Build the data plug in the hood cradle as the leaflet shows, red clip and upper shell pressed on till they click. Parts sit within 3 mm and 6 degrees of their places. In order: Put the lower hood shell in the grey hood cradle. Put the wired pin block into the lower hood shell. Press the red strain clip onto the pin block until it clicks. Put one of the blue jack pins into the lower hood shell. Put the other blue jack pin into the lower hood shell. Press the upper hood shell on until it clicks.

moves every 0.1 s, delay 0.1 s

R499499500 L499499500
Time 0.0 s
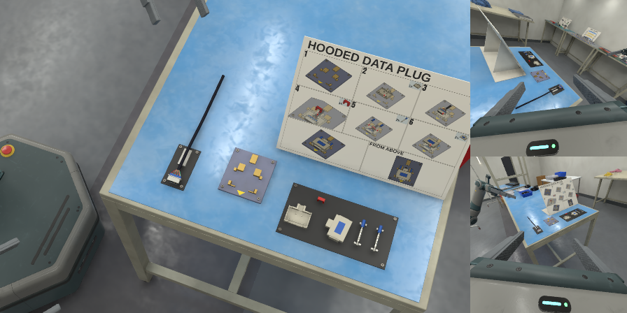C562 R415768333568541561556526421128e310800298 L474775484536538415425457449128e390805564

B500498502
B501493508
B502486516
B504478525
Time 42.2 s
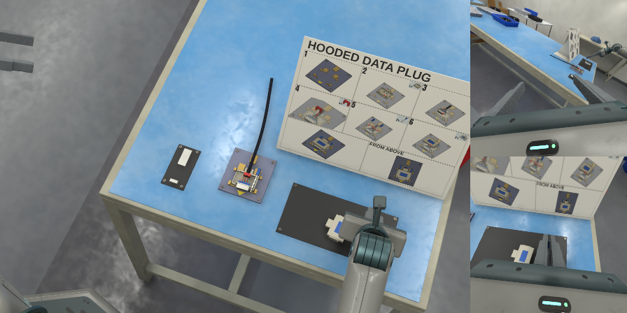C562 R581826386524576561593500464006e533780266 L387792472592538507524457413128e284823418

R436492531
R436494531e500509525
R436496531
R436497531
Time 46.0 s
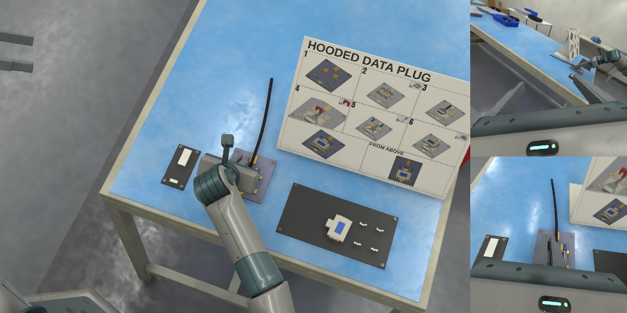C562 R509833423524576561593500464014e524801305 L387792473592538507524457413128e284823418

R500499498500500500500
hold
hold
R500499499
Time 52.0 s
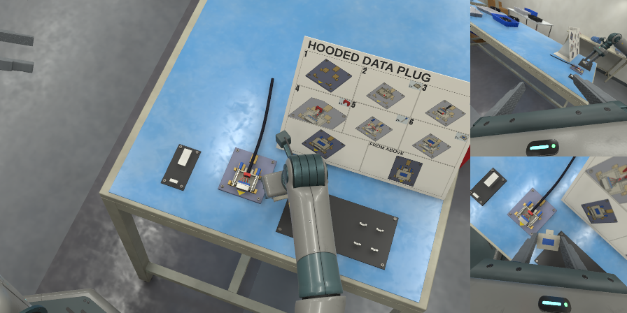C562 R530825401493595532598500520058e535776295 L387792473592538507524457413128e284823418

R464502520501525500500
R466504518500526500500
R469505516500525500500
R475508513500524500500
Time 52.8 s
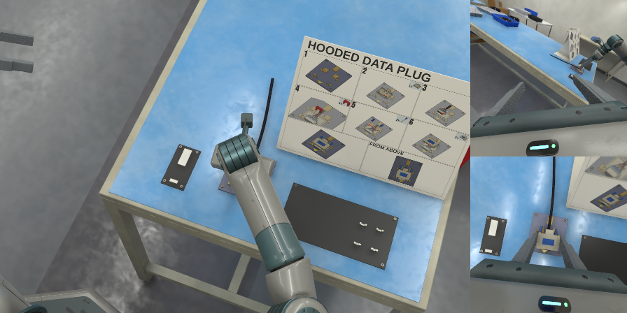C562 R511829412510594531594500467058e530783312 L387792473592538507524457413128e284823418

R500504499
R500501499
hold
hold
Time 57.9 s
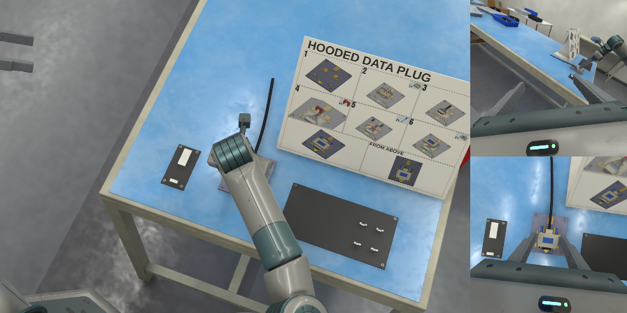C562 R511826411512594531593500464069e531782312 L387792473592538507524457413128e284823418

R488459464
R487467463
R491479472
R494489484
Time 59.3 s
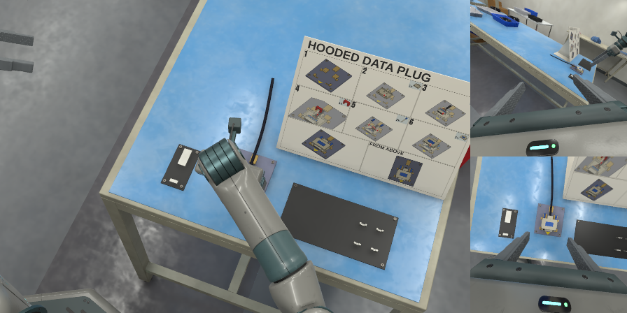C562 R506810398512594531593500464099e534774306 L387792473592538507524457413128e284823418

done
